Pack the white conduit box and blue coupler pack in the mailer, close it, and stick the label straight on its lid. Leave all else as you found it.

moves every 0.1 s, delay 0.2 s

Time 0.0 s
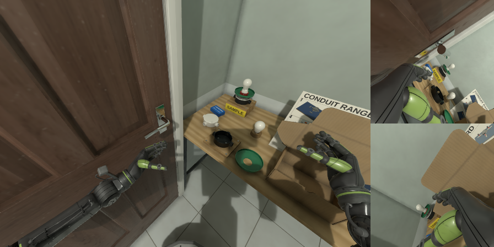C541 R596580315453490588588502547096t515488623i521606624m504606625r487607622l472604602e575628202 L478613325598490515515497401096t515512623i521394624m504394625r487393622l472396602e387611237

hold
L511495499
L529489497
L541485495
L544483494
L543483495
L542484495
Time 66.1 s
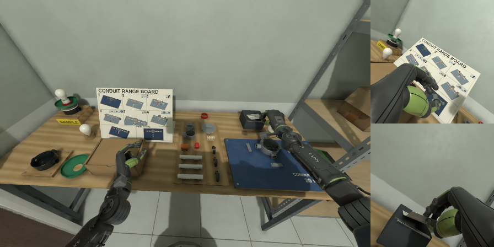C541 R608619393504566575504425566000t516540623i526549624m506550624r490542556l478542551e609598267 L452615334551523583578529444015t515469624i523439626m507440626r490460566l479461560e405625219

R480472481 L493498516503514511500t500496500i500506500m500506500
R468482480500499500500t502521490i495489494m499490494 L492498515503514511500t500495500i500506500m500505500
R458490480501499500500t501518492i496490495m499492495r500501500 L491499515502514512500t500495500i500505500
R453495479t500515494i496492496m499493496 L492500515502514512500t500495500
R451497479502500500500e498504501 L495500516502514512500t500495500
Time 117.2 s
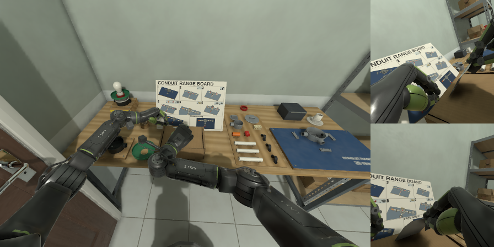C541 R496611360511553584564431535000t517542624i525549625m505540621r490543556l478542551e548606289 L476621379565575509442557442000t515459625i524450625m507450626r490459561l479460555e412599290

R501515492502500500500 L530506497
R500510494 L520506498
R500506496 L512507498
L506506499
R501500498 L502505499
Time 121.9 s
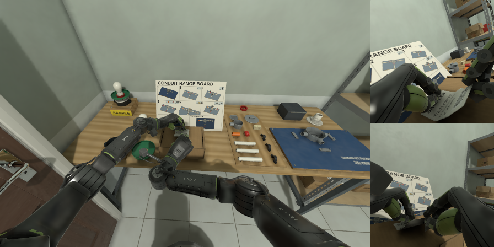C541 R496620356511551585563430533000t518541624i525553626m506542620r490543556l478542551e548611286 L496629379566575510442559443000t515457623i525450626m506450626r490458560l478460555e423604292

Rt498480500i500508500m500523503r500498506l500499504 L501506498t499497499
Rt498487500m499506502r500500504
Rm499497501r500500504l501498504 Lm500506497
Rt500497500r500500502 Lt499500500i499501500m500505498
Rt500501500m500497500r500500502l501499503
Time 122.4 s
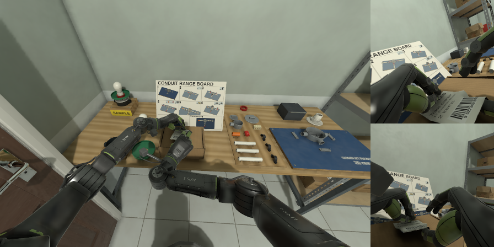C541 R496620356511551586563430533036t514517624i524566626m506570625r490541562l478540556e548610286 L496629379566575510442559443000t515457623i525451625m506450627r490458560l478460555e423604292

R501499499t500503500r500500502 Lt499499500i499502500
Rt500504501r500500502 Lt500496499i499503499m500506497
Rt500505501r500499501
Rt500505501
Rt500505500 L501506498t499500499i499502499m499504498
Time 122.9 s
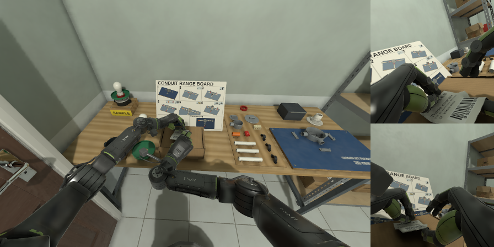C541 R496620356511551586563430533032t514519624i524566626m506566625r490541566l479539559e548611286 L496629379566575510442558443000t515457623i525450626m507450626r490458560l478460555e423604292

Rt500504500 Lt499498499i499503499m498506498
Rt500503500 Lm499505498
Lt499500500i499502499m499504498
hold
R502498500 Lm499505498
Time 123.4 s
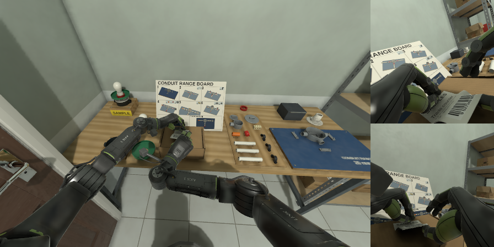C541 R496620356511551586563430533026t515525625i524566626m506566625r490540566l479539559e548611286 L496629379566575510442558443000t515457623i525451625m506449626r490458560l478460555e423604292

R503497500 Lt500497499i499503499m499506498
R503497501
R503497501 Lt499500500i500502500m500505498
R504497501 Lt499500500
R504497501t499501499 Lt499500500i499502499
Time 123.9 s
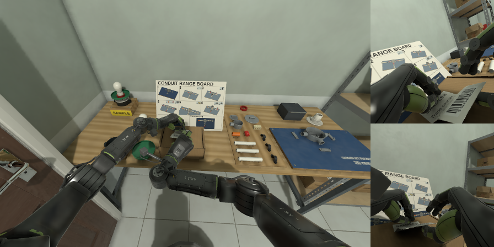C541 R496619356511551586563430533026t516525625i524566626m506566625r490540566l479539559e548610286 L496629379566575510442558443000t515457623i525451625m506449626r490458560l478460555e423604292

Rt498501499 Lt500497499i499503499m499506497
R502499499t497502499
Lt499498499i499501499
Lt499500500i499500500m500505498
Rt499501500
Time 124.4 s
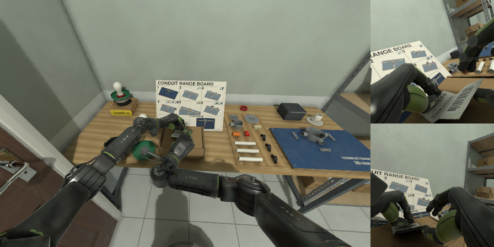C541 R497618357511551586564430533026t515525624i524566626m506566625r490540566l479539559e549610286 L496629379566575510442558443000t515457623i525452625m506449626r490458560l478460555e423604292

hold
R499500499 Lt500497499i500503499m499506498
hold
Rt501499500 Lt500498499i499502499
Rt502499500 Lt499500500i499501500m500505498
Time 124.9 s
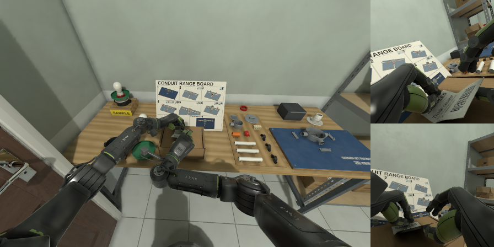C541 R497619356511551585563430533025t513526624i524566626m506566625r490540566l479539559e549610286 L496630379566575510442558443000t515457622i525451625m506449626r490458560l478460555e423604292

hold
hold
R502498500t502498501 Lt499497499i499502499m499506497
R504498500t503498501 Li499503499
R505498499t502498501 Lt499501500i500501500m499505498
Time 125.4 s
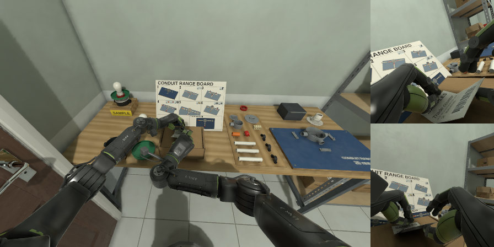C541 R497619356511551585563430533024t514526624i524566626m506566625r490540566l479539559e549610286 L496629379566575510442558443000t515457623i525451625m507450626r490458560l478460555e423604292

R505499499e503505496
R506499500e503507494 Lm500505498
R506499500e503506494
Rt498502499 Lt500498499i499503499m499506497
R502499499t499505499
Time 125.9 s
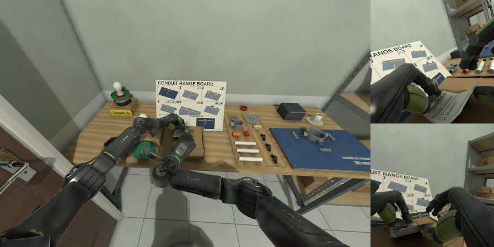C541 R499618356511551585563430533028t517523625i524566626m506566625r490540566l479539559e551612285 L496629379566575510442559443000t515457622i525451625m506449626r490458560l478460555e423604292

Lt499497499
Lt499500500i499501500m500505498
hold
hold
Lt500498499i499502499m499506498
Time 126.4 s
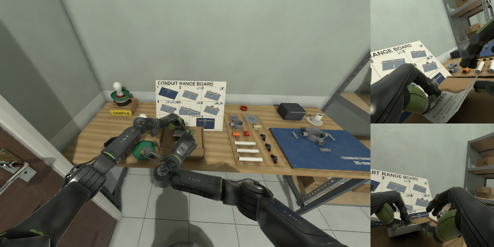C541 R500618356511551585563430533023t515528624i524566626m506566625r490540566l479539559e551613284 L496630379566575510442558443000t515457622i524451625m507449626r490458560l478460555e423604292

R502499499
hold
Lt499500500i501499500m499504498
hold
hold
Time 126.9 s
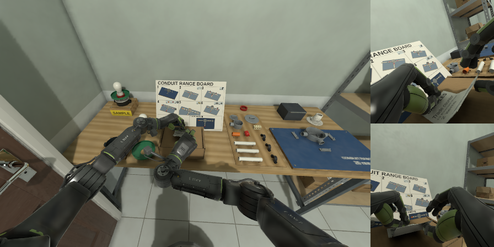C541 R500618356511551586563430533023t515528624i524566626m506566625r490540566l479539559e551613284 L496630379566575510442558443000t514458622i524453625m506450626r490458560l478460555e423604292

R497501500500497494500 Lt500498499i501500500m500506498
R494502501499493488500 Li500499500
R494502501498492486500
R494503500498492486500 Lt499501500i500498501m499505498
R493503499498491486500 Lm499504498
R493503498498491486500
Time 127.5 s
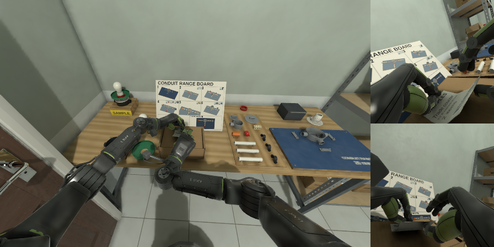C541 R498619357512550586550423539023t515528624i524566626m506566625r490540566l479539559e553612285 L496630379566575510442558443000t514458622i524453625m507450626r490458560l478460555e423604292

R493503497498492486500
R493503497499492486500e507493506 Lt500498499i500502499m499506497
R493504497499491486500
R494504497498492487500 Lt499500500i500499500m500505498
R496502497 Li500498500m500505498
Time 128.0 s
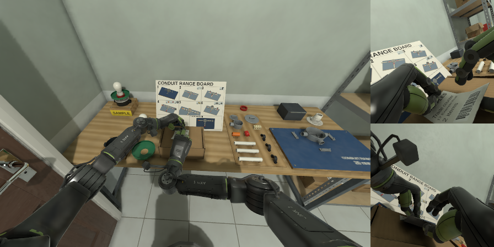C541 R493621356512550586521414547023t515528624i524566626m506566625r490540566l479539559e557609287 L496630379566575510442558443000t514458622i525452625m506449626r490458560l478460555e423604292

R499499499500498498500 Lt499500500
Lt499498499i501500500m499506497
R501499499500500500500
R501499500 Lt499501500i501498500m499505498
R501500502
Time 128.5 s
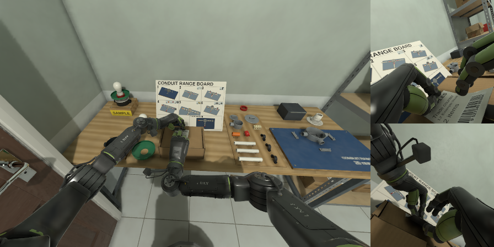C541 R492622355512550586507413549023t515528624i524566626m506566625r490540566l479539559e559608288 L496630379566575510442558443000t514458621i524453625m507450626r490458560l478460555e423604292

R502501504
R502501503 Lt499499500i500499500m499506498
Lt499498499
Lt499501501i501498501m499505499
Rt500504500i500493499m500496500 Lm499504498
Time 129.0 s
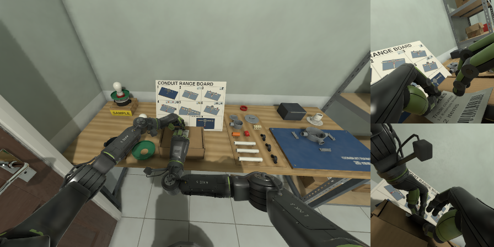C541 R492623357512550586507413549023t515528624i524566626m506566625r490540566l479539559e559608288 L496630379566575510442558443000t514459621i524453624m507450626r490458560l478460555e423604292

Lt499500500
Ri500494499m500496500 Lt499499500i499500500m500505498
Rt499503500i499495500m500496500 Lt499498499i499501499m500506497
Rt499503500m500496500 Lt499501500i499500500m500505498
Rt500503500i500496500m500496500 Lm499505498
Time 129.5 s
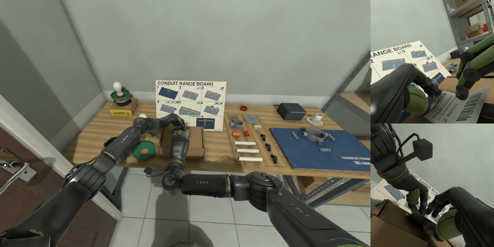C541 R492623357512550586507413549014t516532624i524559625m506562625r490540566l479539559e559608288 L496630379566575510442558443000t514458622i525451625m506449626r490458560l478460555e423604292

Rt500504500i500495500m500496500 Li500501500
Rt500504500m500496500
Rt500504500i500496500m500496500
Rt500504500m500496500
Rt500504500m500496500
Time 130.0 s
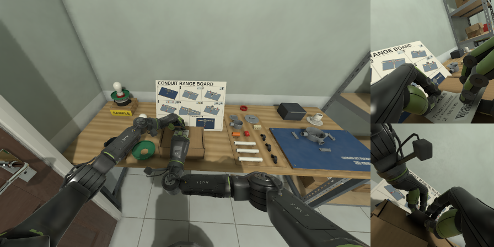C541 R492623357512550586507413549003t515537624i524553625m506556625r490540566l479539559e559608288 L496630379566575510442558443000t514458621i525451625m507449626r490458560l478460555e423604292

Rt500505500i500499500 Li499501499
Rt500505499i499496499m500499499
Rt501512495i498492497m500495497r500500498l500501498
Rt502518492i497489495m499492495r500500497l501500497 Li499501500
Rt502520491i497489495m499491495r500500497l501500497 Lt499500501i499502500
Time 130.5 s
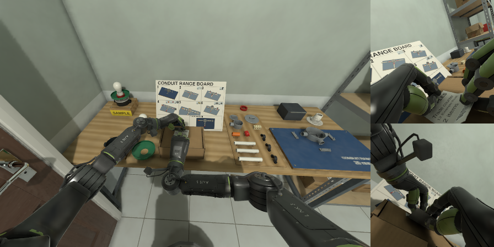C541 R492623357512550586507413549000t515539625i524552626m506553626r490540566l479539559e559608288 L496630379566575510442558443000t514458621i524452625m507449626r490458560l478460555e423604292

Rr500500497l501501498
Rr500500497l501500498 Lt499498500i499504499m499506498
R502499499500498500500i496489496r500500497l500500498 Lt499498499m499506497
R504499498500496500500r500500497l500500498
R506499498500495500500l500500498 Lt499501500i499501499m500505498
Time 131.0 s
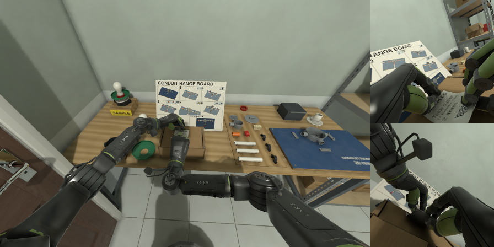C541 R492623357512550586507413549000t515540624i525550625m506551624r490540562l479540555e559608288 L495630379566575510442558443000t514458622i524452625m507449626r490458560l478460555e423604292

R507499499500495500500r500501497l500501498
R505499499500495500500
R505499499500496500500
R503499499500497500500r499501499l500501499
Lm499504498
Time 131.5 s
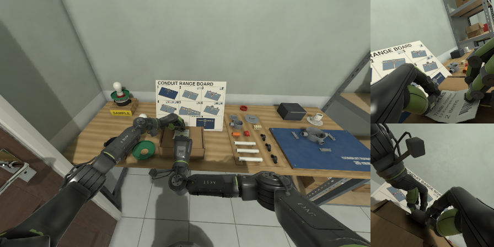C541 R494623356505550586503413550000t515540624i525550626m506551624r490541557l479540552e565607288 L495630379566575510442558443000t514458621i524451625m507449626r490458560l478460555e423604292

hold
Rm500493497r500502499
hold
L501502498t499500500i499503499m499505498r500501500
L501500497t500499499i499504499m499506498
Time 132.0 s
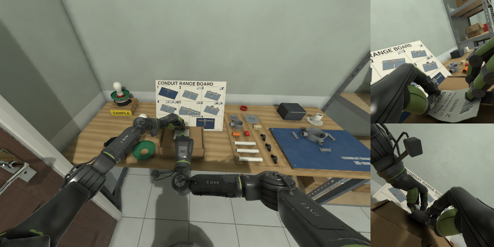C541 R494623356502550587502413550000t515540624i525550626m506551624r490542556l478541551e567606288 L495630379565575510442558443000t514458621i524451625m507449626r490458560l478460555e423604292

L500499492t500502500i499503499m499504498
R501499499 L498500487
L498501489
L499503494t500497500m499505498
L500503498t501496500i499503499
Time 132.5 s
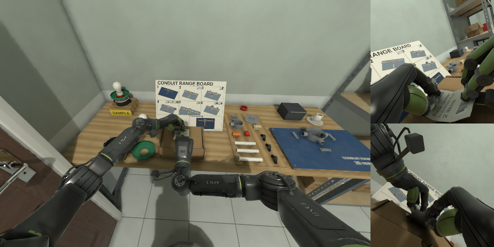C541 R494623356502550586502414550000t515540624i525550626m507551625r490543556l478541551e567606288 L495629376565575510442558443000t513459621i523453624m506450626r490459560l478460555e420605290

Lt501495500
Lm500506498
hold
Lt502495499i499503499r500499500
L501505499
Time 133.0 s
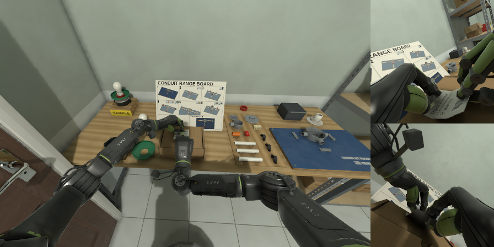C541 R494623356502550586502413550000t515540624i525550626m507551625r490543556l478541551e567606288 L495629375565575510442558443000t513458622i523452625m506450626r490459560l478460555e419605290

L501507499
hold
Lt501498500i500502499m500504498
hold
Rt503519492i496489495 Lt501496500i499503499m499505498
Lt501496499i498504499m499506497
